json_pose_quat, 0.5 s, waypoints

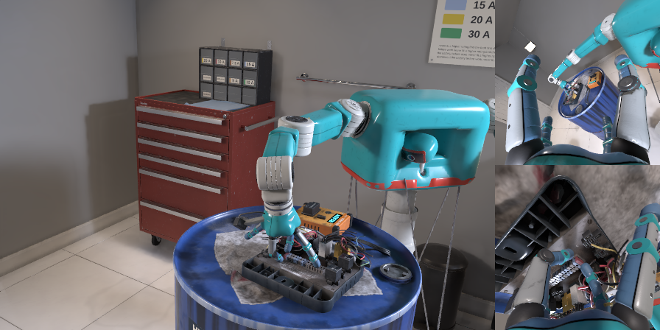R 466 -609 909, -19 21 -96, -64 72 28, 19, tips 0 -17 123, 96 0 109, 0 16 123, -82 0 119. L 424 37 1200, -38 -92 -10, -92 38 4, 126, tips 0 73 123, 73 0 123, 0 -73 123, -73 0 123. Camera 1312 -923 1397, -92 24 -30, 24 97 4
{"right": {"position": [0.466, -0.609, 0.909], "rotation": [0.052, 0.351, -0.926, -0.132], "gripper": 0.019, "thumb": [0.000, -0.017, 0.123], "index": [0.096, 0.000, 0.109], "middle": [0.000, 0.016, 0.123], "ring": [-0.082, 0.000, 0.119]}, "left": {"position": [0.424, 0.037, 1.200], "rotation": [0.565, 0.425, -0.609, 0.360], "gripper": 0.126, "thumb": [0.000, 0.073, 0.123], "index": [0.073, 0.000, 0.123], "middle": [0.000, -0.073, 0.123], "ring": [-0.073, 0.000, 0.123]}}

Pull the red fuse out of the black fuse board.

{"right": {"position": [0.466, -0.609, 0.907], "rotation": [0.052, 0.351, -0.926, -0.131], "gripper": 0.024, "index": [0.096, 0.000, 0.108], "middle": [0.000, 0.021, 0.125], "ring": [-0.058, 0.000, 0.125]}}
